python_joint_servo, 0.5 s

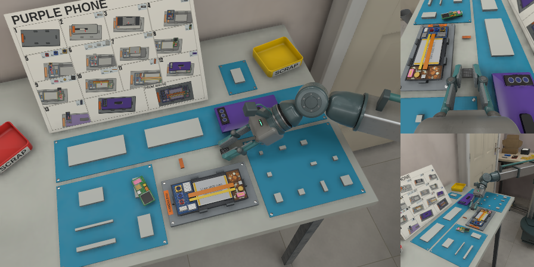R joints 36 88 163 150 41 -47 127, 864 -450 16, 82 0 -57, 0 -100 0, 23. Torso joints 531. Base. Camera 1011 -22 813, -10 -52 -85, -97 24 -4
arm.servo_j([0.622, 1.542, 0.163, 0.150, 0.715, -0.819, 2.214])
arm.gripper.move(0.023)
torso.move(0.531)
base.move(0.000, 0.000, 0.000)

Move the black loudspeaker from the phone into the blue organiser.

arm.servo_j([0.622, 1.547, 0.163, 0.150, 0.712, -0.823, 2.218])
arm.gripper.move(0.033)
